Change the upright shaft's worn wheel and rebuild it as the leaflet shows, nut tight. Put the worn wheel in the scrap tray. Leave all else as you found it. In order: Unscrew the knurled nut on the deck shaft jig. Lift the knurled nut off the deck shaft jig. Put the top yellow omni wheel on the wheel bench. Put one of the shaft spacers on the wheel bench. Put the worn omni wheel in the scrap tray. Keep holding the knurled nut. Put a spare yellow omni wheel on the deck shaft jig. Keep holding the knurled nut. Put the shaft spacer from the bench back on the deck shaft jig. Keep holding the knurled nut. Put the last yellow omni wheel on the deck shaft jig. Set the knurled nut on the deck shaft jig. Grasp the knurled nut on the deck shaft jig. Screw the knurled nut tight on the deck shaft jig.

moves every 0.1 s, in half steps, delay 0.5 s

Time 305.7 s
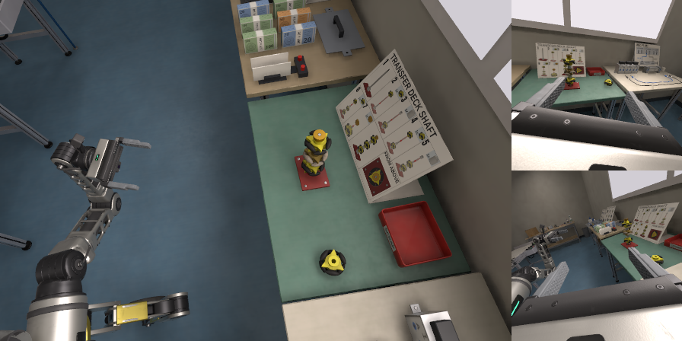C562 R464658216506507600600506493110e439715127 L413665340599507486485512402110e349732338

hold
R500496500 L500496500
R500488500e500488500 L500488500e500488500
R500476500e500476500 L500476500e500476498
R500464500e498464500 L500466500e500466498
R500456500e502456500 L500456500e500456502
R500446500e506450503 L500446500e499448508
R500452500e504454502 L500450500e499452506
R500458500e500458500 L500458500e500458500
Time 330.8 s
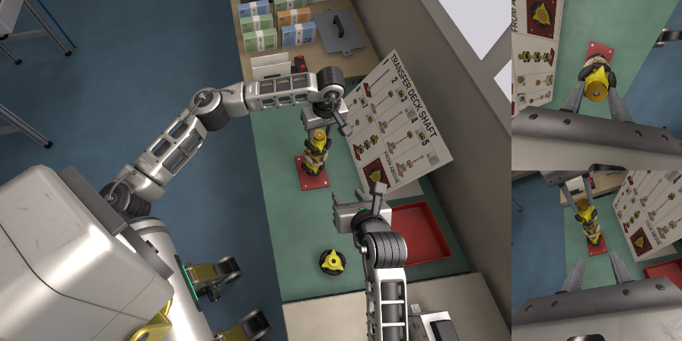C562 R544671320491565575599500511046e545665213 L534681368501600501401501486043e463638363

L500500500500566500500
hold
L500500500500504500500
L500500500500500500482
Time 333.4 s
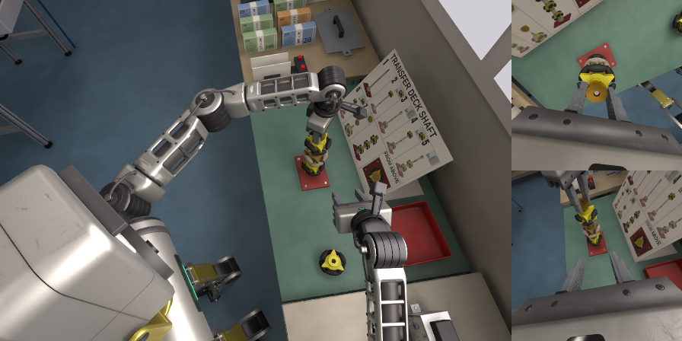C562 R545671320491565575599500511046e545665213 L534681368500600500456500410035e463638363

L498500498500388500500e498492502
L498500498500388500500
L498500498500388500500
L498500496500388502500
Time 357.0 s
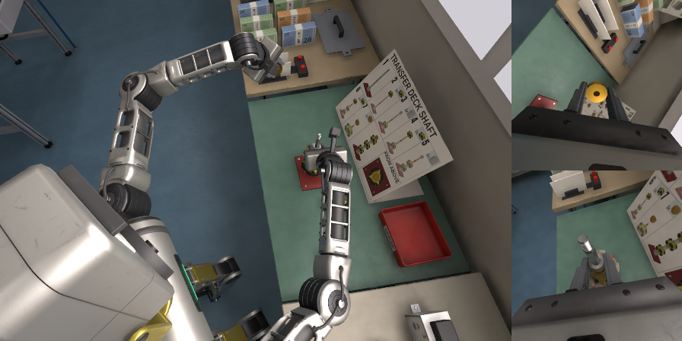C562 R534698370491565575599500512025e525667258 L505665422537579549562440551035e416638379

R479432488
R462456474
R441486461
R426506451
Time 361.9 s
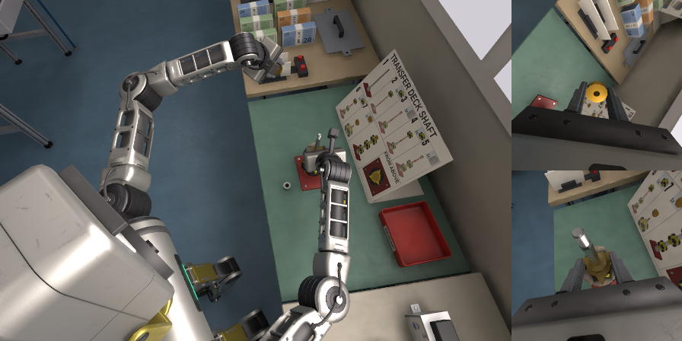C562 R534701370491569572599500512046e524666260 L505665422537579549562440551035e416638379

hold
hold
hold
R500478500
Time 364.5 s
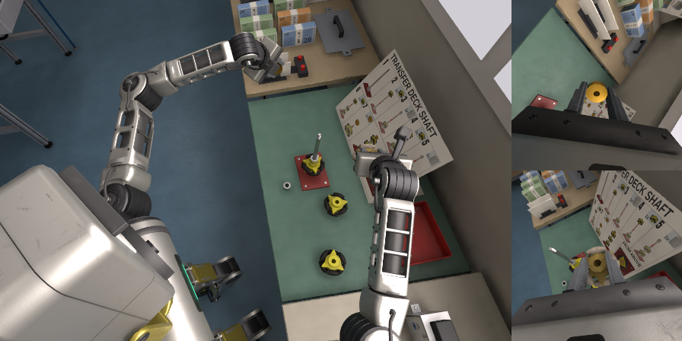C562 R564668346511568572599500485031e541650240 L505665422537579549562440551035e416638379

R546542462498538500500
R546542462500540500500
R544540462500540500500
R544540462500538500500
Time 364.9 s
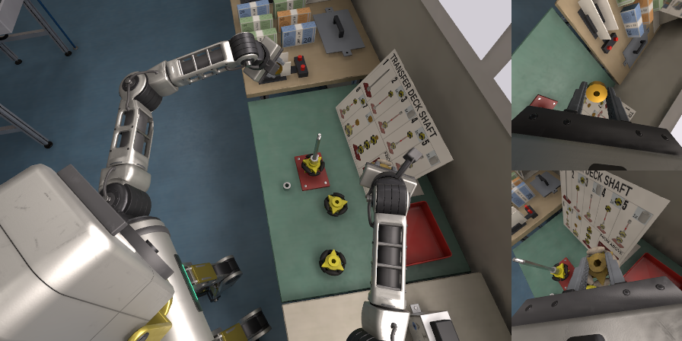C562 R575677338531568566590500457031e543655234 L505665422537579549562440551035e416638379

R544540460500538500500
R544542460500540500500
R544542460500540500500
R542542460500538500500
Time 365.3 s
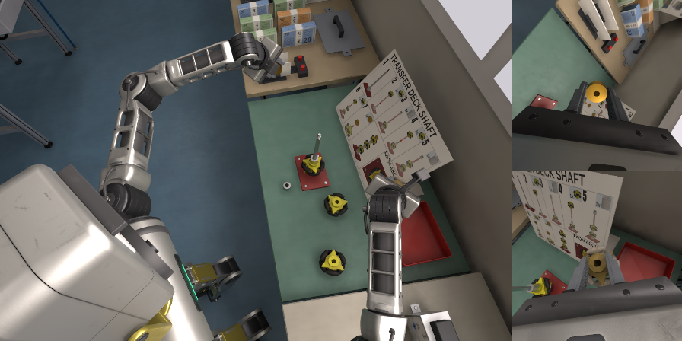C562 R585686330549569554574500433031e543659231 L505665422537579549562440551035e416638379

R542542460500536500500
R544550460500534500500e495500514
R544558460498528500500e495502514
R533548469500516500500e497506506
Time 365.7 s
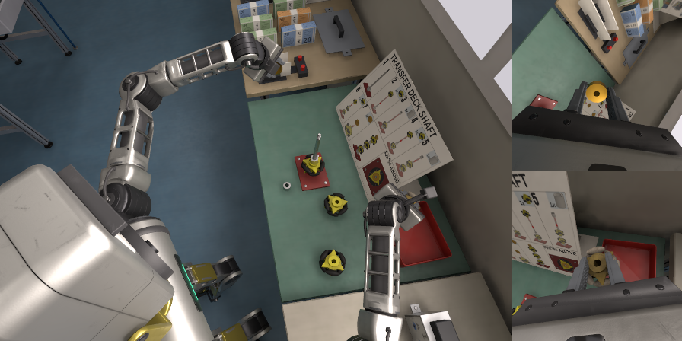C562 R594695322562569537551500414031e542662231 L505665422537579549562440551035e416638379

R520538480e500506498
R511518489
hold
hold
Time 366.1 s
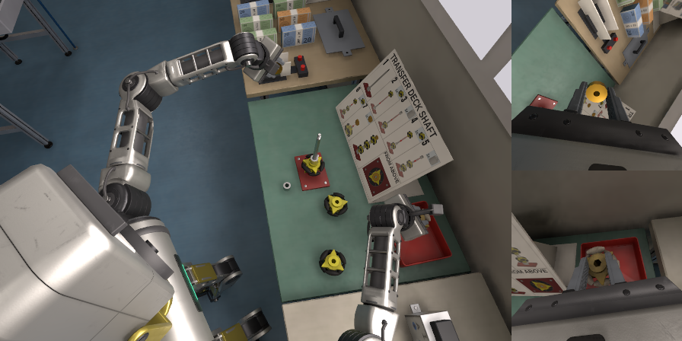C562 R604705313570569520527500404031e541665234 L505665422537579549562440551035e416638379

hold
hold
hold
R500516500
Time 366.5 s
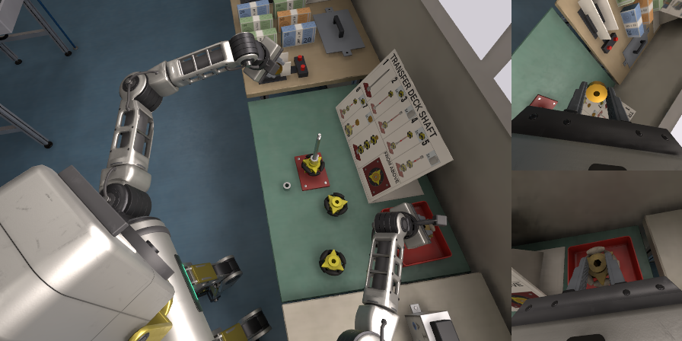C562 R608712309571569517523500403031e541665234 L505665422537579549562440551035e416638379

R500536500
R498550500e493514511
R500550500e493508513
R500546500
R498536500
R500520500
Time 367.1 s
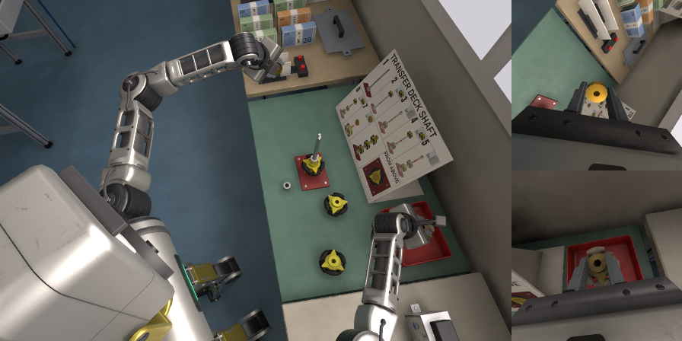C562 R608714309570569517523500403031e540666234 L505665422537579549562440551035e416638379

R500506500
hold
hold
hold
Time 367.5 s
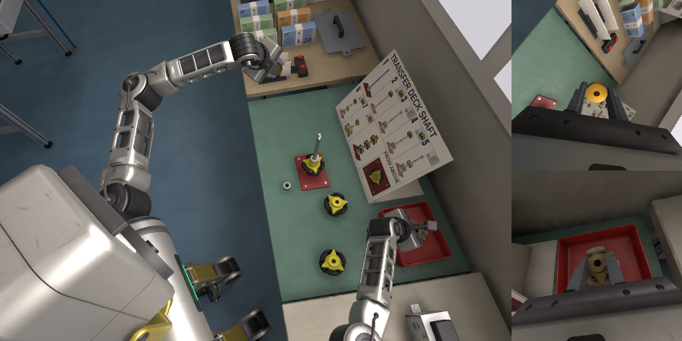C562 R608725309570569517523500403031e538669237 L505665422537579549562440551035e416638379

hold
R500500500498500500515
hold
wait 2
R496490500
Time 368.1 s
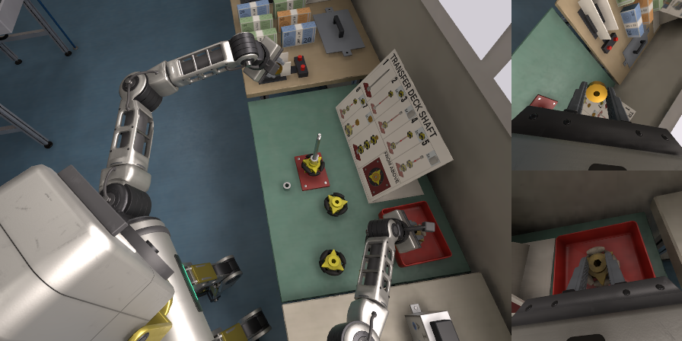C562 R608726309571569517523500403031e538670237 L505665422537579549562440551035e416638379

R490472497
R480450494
R465434489
R443436483
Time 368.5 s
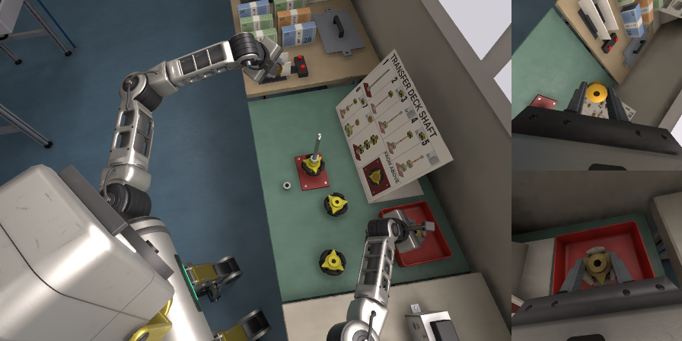C562 R608726309571569516523499403046e537670238 L505665422537579549562440551035e416638379

R426452475500498500500
R412472470500496500500
R405488465500496500500
R399498465500496500503e506502458
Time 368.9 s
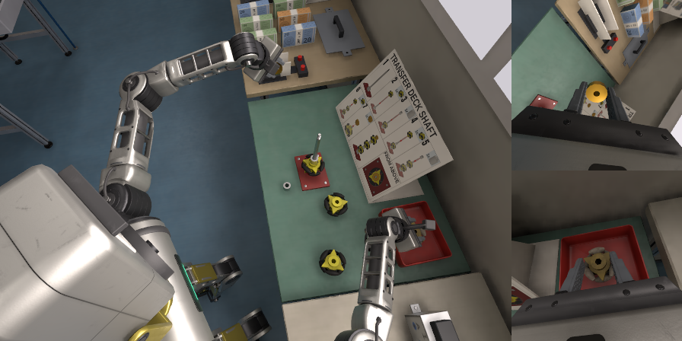C562 R605719308571569517523499403046e540668234 L505665422537579549562440551035e416638379

R399500465
R401500465500498502500
R399502465500496502500
R399502465e499506488
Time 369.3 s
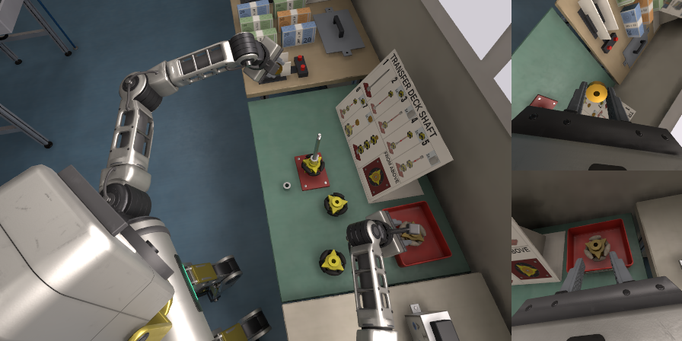C562 R588709303571568518525500403046e544665223 L505665422537579549562440551035e416638379

R401504465498498500500e504488502
R410516470498498500500e505480516
R422538475500498500500e504482522
R442546481500498502500e502486524
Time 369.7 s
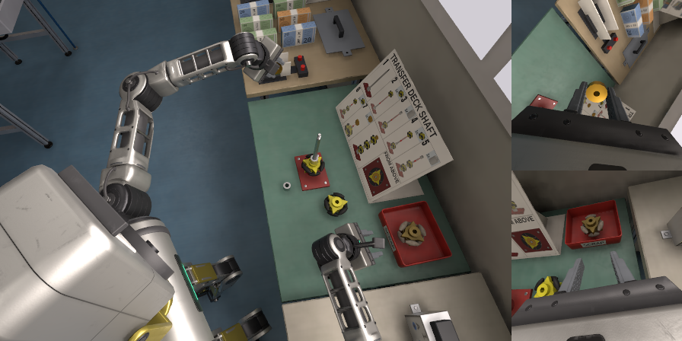C562 R567709295570568521528500404049e545666215 L505665422537579549562440551035e416638379

R465540487e498492524
R483528492e501492514
hold
R498504500
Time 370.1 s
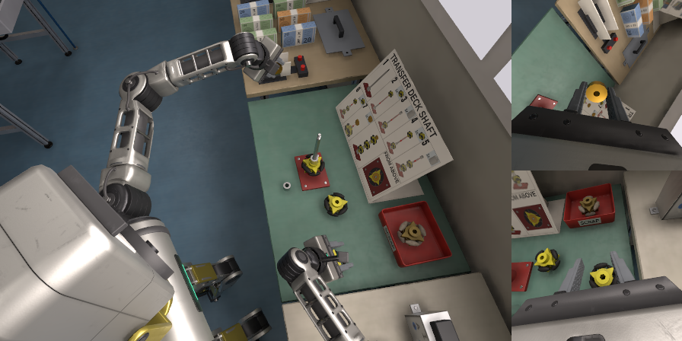C562 R547711288570568522530500405049e545665214 L505665422537579549562440551035e416638379

hold
R500500500
R504504502e500496504
R510516503e501486510
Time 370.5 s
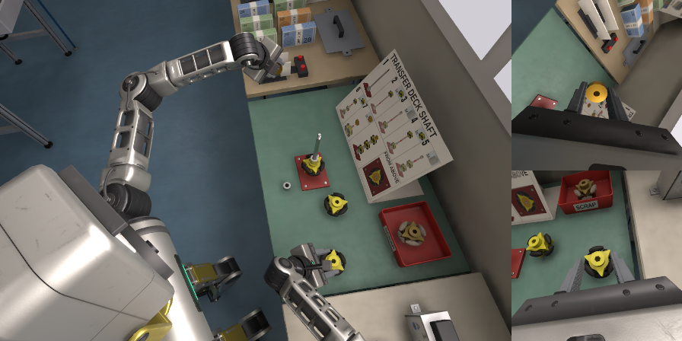C562 R540719286569569523531500405049e545662219 L505665422537579549562440551035e416638379

R514526505500500500497e501488512
R517530508
R517528508500500500500
R514524505
R510516503
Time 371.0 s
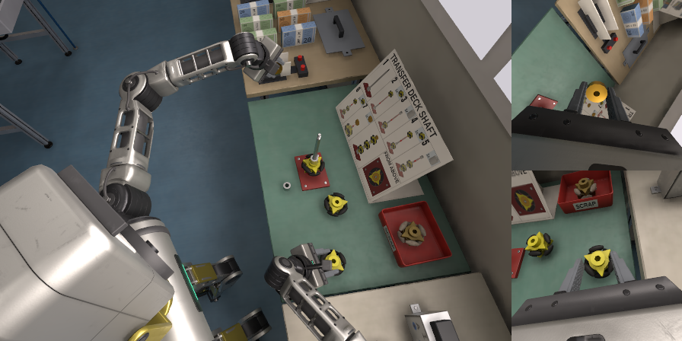C562 R540720286569569523531500405049e545662219 L505665422537579549562440551035e416638379

R504508502
hold
hold
R498500500500500500475
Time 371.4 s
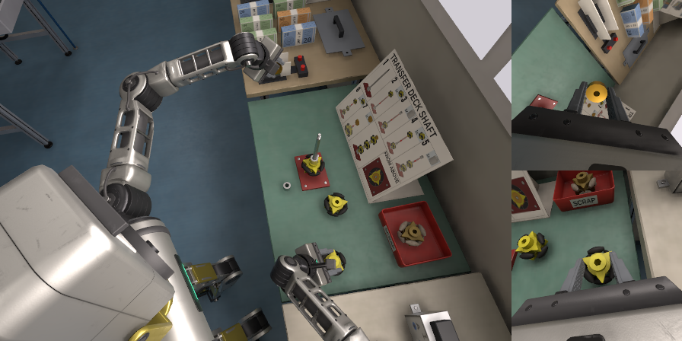C562 R544726288569569522531500405046e545662221 L505665422537579549562440551035e416638379

hold
hold
hold
hold
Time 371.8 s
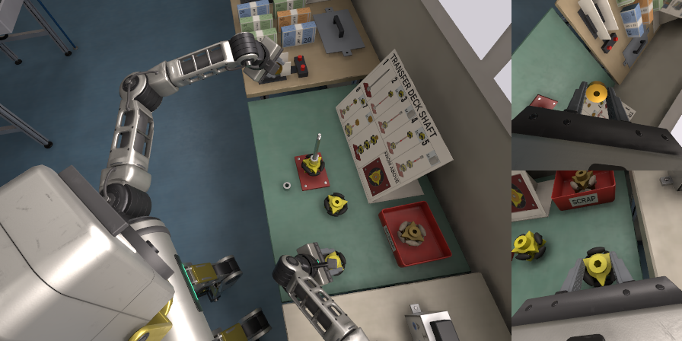C562 R545727288569569522531500405046e545663221 L505665422537579549562440551035e416638379

hold
R500478500
R500454502
R501428512
R500412526e505452516
R498408546e501448534
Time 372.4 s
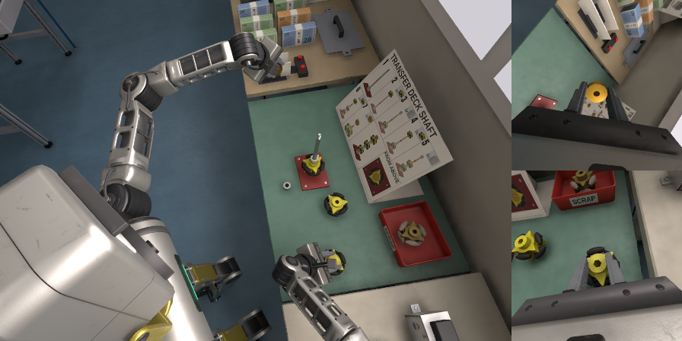C562 R545727288569569522531500405031e545663221 L505665422537579549562440551035e416638379

R497412560e493454550
R496418570e489462555
R495420576e484462561
R495422578
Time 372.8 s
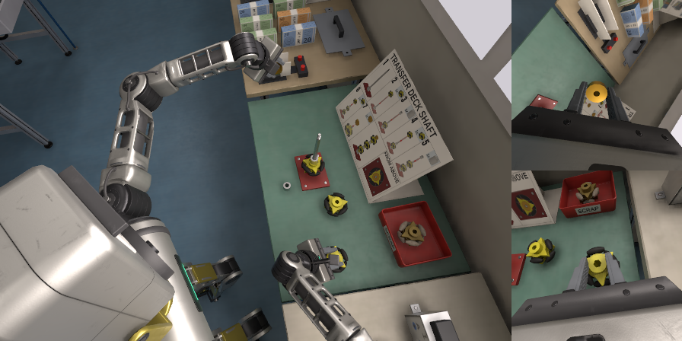C562 R545716290569569522531500405031e546659220 L505665422537579549562440551035e416638379

R495424578
R495424578
R495424578
R495424580
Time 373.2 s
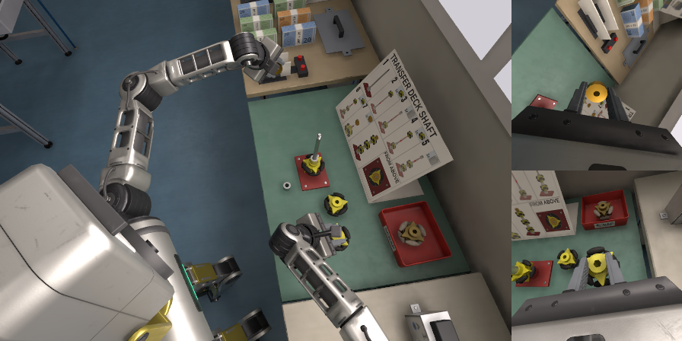C562 R544698303569569522530500405031e545649230 L505665422537579549562440551035e416638379

R495424580502496498500
R493428582502486498500
R493436582502478500500
R494454570500470500500
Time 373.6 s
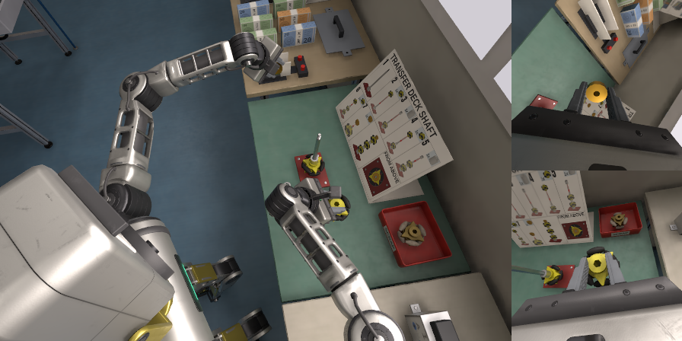C562 R543682320569569522530500405031e540641243 L505665422537579549562440551035e416638379

R495472554500464498500
R496488540502460498500
R497496534502460500500
R495498530500462500500
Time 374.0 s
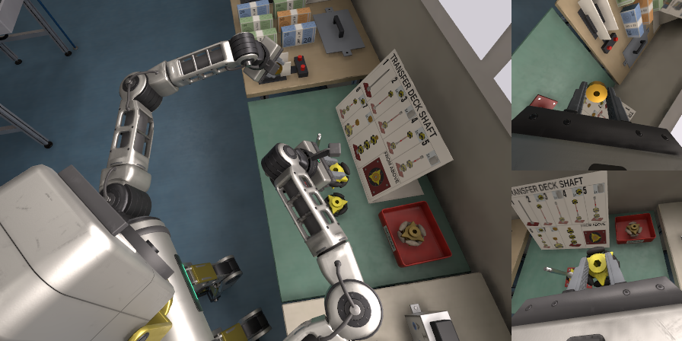C562 R541666337568569526536500407031e531633255 L505665422537579549562440551035e416638379

R493498530500462500500
R493498530502462500500
R493498530502462500500
R493498528500462500500
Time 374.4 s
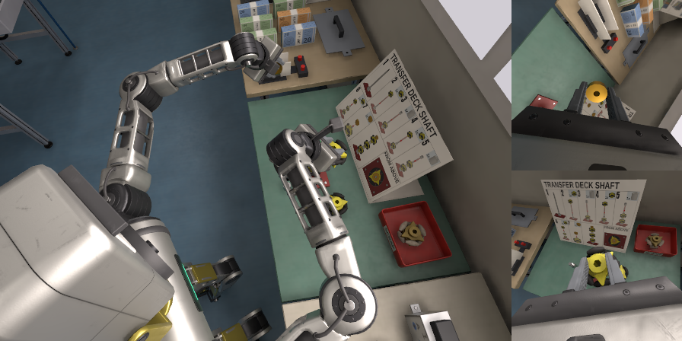C562 R540661348559569543559500419031e529631257 L505665422537579549562440551035e416638379

R491498527500462500500
R491496527500462498500
R491496527500462498500
R491498527500462500500
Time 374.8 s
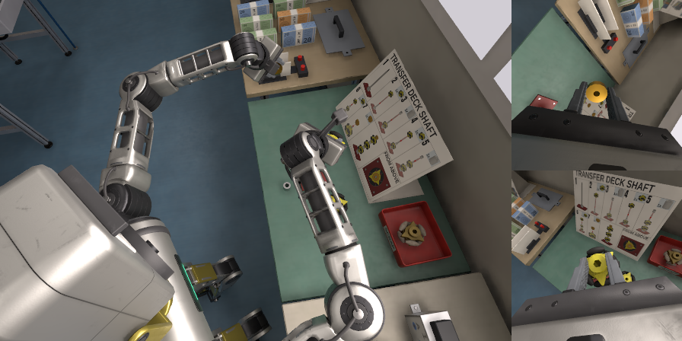C562 R539660355544569558579500439031e531633254 L505665422537579549562440551035e416638379

R491498527502462500500
R492498525502462500500
R490498523500464500500
R492498523500464498500
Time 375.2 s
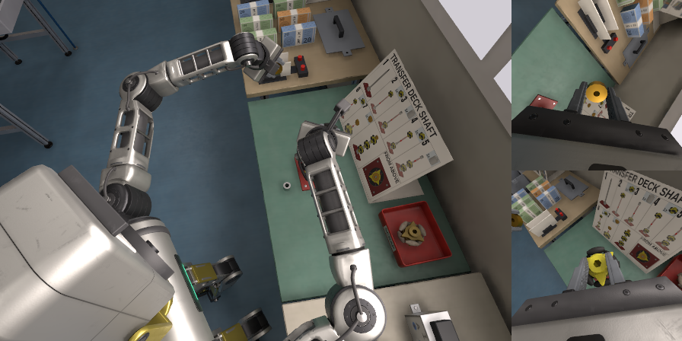C562 R537660361527569568593500464031e532636254 L505665422537579549562440551035e416638379

R492504521500468498500
R495516514500478500500
R497526506500490500500
R500520502
